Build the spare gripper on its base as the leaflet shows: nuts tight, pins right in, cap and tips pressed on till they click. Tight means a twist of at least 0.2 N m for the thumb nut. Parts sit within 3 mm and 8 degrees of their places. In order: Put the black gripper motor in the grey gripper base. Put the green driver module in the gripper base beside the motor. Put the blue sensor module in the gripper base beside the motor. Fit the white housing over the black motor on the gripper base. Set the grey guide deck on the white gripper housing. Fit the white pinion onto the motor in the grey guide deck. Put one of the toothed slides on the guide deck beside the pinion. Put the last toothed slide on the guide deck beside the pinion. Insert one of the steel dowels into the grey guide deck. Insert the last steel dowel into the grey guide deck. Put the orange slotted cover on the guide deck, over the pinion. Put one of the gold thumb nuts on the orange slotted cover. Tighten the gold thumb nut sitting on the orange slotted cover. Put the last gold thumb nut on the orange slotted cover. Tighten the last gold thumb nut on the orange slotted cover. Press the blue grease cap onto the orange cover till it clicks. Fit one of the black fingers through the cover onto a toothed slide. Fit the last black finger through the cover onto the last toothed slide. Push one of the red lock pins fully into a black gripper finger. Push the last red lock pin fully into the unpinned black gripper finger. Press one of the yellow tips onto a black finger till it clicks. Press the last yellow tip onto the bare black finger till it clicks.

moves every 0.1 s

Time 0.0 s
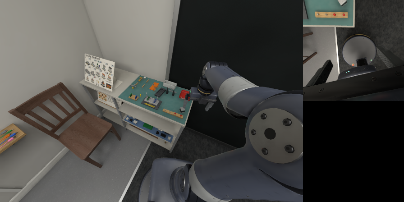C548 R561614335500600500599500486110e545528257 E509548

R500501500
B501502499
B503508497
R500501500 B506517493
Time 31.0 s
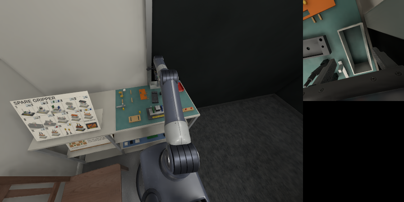C552 R514667436500600501483499599089e526589354 E487552

R501507499500501500500
R501514499
R501516499
R501514499
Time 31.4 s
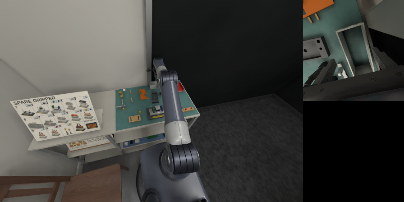C552 R514671436500600500484500599089e526591355 E487552

R501511499
R501507499
R501503500
hold
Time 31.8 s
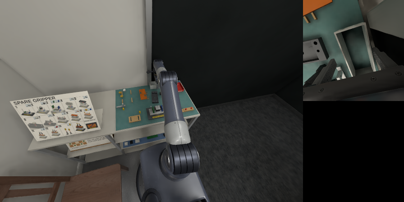C552 R514674436500600500484500599089e526592355 E487552

hold
R501500500500500501460
R501500500500500501460
R501500499500500500460
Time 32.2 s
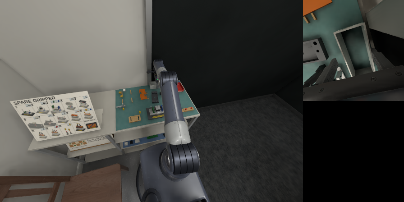C552 R513674436500600500484500599076e526593356 E487552

R501500499500500500460
R501500500500500500460
R502501500500500500460
R501501499500500500490
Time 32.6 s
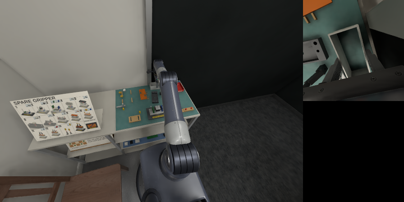C552 R514674436500600500484500599057e526593356 E487552

R501501499500500500490
R501501499500500500490
hold
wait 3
R501489500
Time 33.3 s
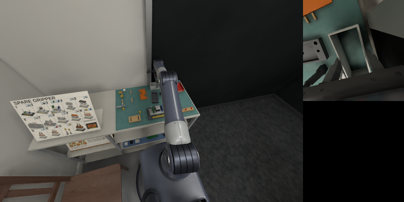C552 R514674435500600500484500599057e526592355 E487552

R501477500
R501468498
R502465493
R502463484500499500500
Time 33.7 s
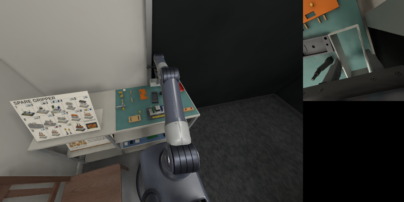C552 R514660434500600500484499599057e527585353 E487552

R502465473
R501468460500499500500
R501473451500499500500
R501481444499498500500
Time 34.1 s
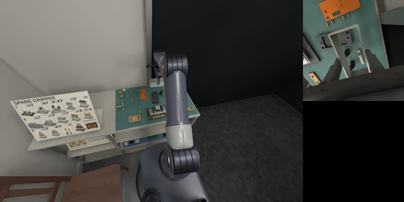C552 R514647416500600501482499598057e527561340 E487552

R501488440499498500500
R501492437499498500500
R500494435499498500500
R500495435499498500500
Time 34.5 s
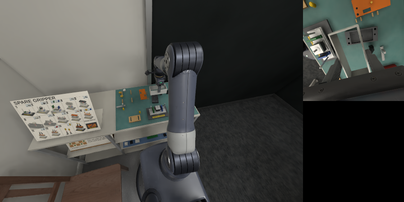C552 R514644388500600501479499598057e528543321 E487552

R500496436499498501500
R500497441
R501498449499499500500
R501501465
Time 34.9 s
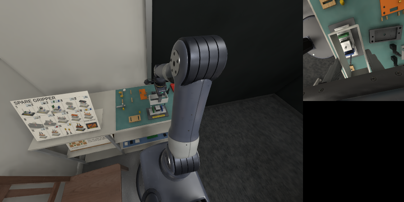C552 R514643365500600500477500597057e530533302 E487552

R501503477
R501504489
R501503496
hold
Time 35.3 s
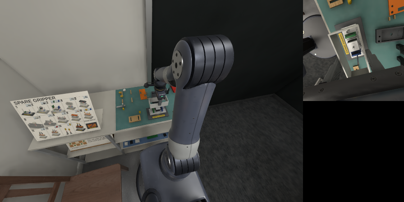C552 R514644361500600500477500597057e530531298 E487552

hold
hold
R501506500
R502513499
R502520499500499500500
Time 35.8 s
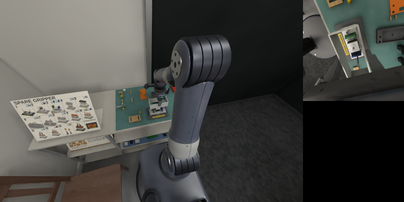C552 R514647360500600500477500597057e530532300 E487552

R501525500
R501528500
R501528500
R501525500
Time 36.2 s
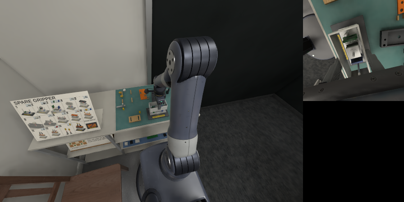C552 R514658360500600500477500597057e528535308 E487552

R501519500
R501512499
R502507499
R502505499
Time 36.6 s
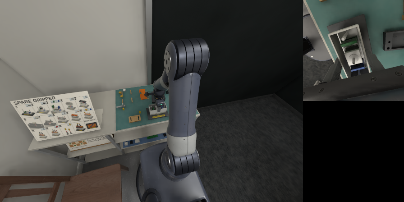C552 R514664360500600500477500597057e527538313 E487552

R501504500
R501503500
R501503500
R501503499
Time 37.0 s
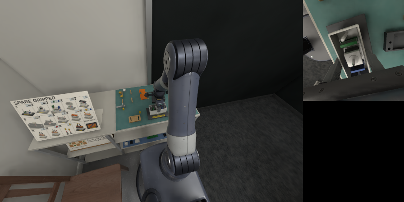C552 R514666361500600500477500597057e527538314 E487552

R501503499
hold
R502501500
hold
hold
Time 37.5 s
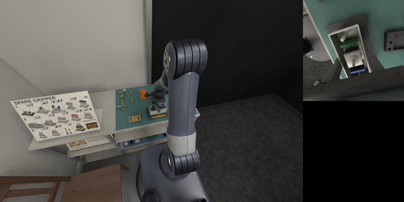C552 R514666361500600500477500597057e527539314 E487552

R501501500500500500510
R501502500500500500508
hold
hold
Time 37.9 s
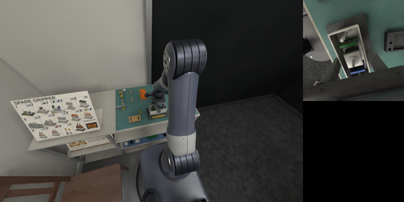C552 R514666361500600500477500597065e527539314 E487552

R501498499
R501489499
R501478501500502501507
R501473507500510501500
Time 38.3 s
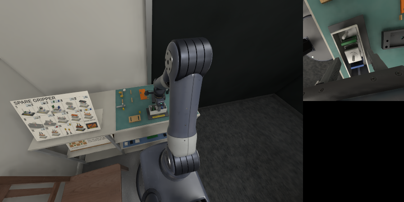C552 R514660361499600500479500598069e527537311 E487552

R500475515500520500500
R499485526500528500500
R498498534500534500500
R497507537499538500500
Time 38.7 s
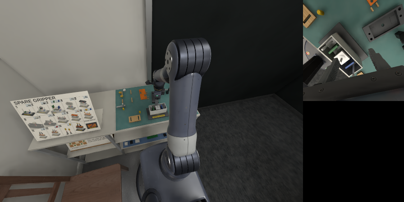C552 R512655373500600500524500597072e528537312 E487552

R497511536499540500500
R498512534500541500500
R498513533501542500500
R498515533501542500500
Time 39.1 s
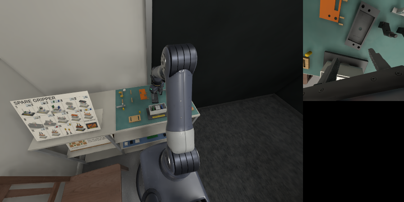C552 R511660388500600500577500564072e526546324 E487552

R498518533500541500500
R498522530500537500500
R498526524500533500500
R499525515501524500500
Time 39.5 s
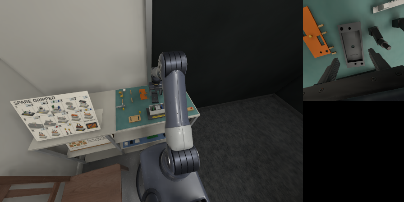C552 R509670400500600499599500517072e524557336 E487552

R500520507501514500500
R501511502501507500500
R501505500
hold
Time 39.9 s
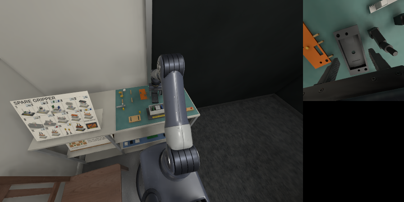C552 R509674401500600501600500507072e524560339 E487552

hold
hold
R501507500
R501513500
R501515499
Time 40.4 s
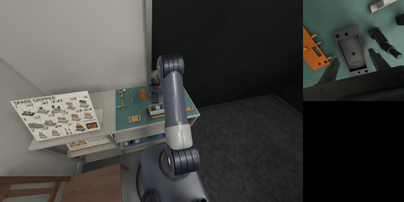C552 R509677401500600500600500508072e523562340 E487552

R500512499
R501510499
R501507500
hold
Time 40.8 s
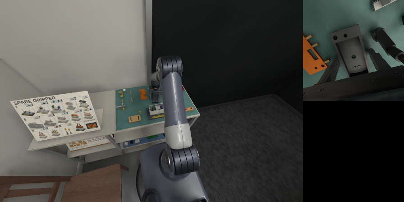C552 R509681401500600500600500508072e523564342 E487552

hold
R501500499500500500460
R501500499500500500460
R501500500500500500460
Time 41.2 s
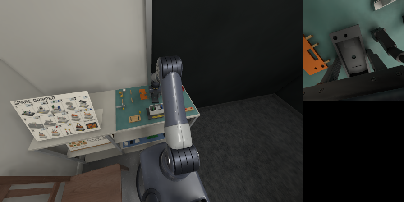C552 R509681401500600500600500508059e523564342 E487552

R501501500500500500460
R501501500500500500490
R501501499500500500490
R501501499500500500490
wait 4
R501490500500499500500
R501478499500495500500
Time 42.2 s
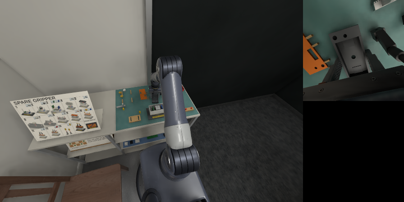C552 R509680401500600500600500508058e523563341 E487552

R502464496500484500500
R502456492500472500500
R503456486500466501500
R503462481500463501500
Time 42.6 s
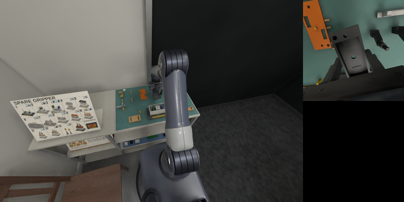C552 R509662398500600501590500543058e525553332 E487552

R504469475500462500500
R504475470500461499500
R505482467500462500500
R505486465499461500500
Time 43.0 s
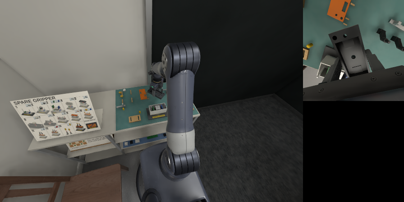C552 R511651385500600501552499586058e527542319 E487552

R506489462499462500500
R506491459500462500500
R506494459500466500500
R505499462500471500500
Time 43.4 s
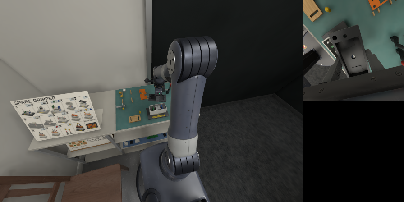C552 R513647369500600501499499600058e529534306 E487552

R504505473500480500500
R503509485500488500500
R502508494499494500500
R501505498
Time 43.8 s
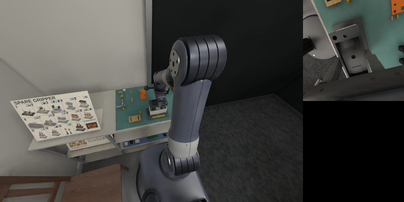C552 R514650361500600501477499597058e529533302 E487552

hold
hold
hold
R502503499
R502506499
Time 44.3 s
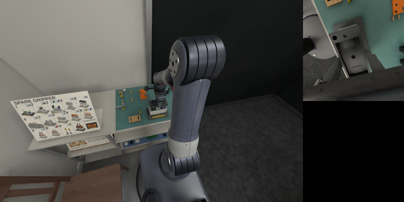C552 R514651360500600500477500597058e529533303 E487552

R502506500
R502505500
R502504500
R501504500
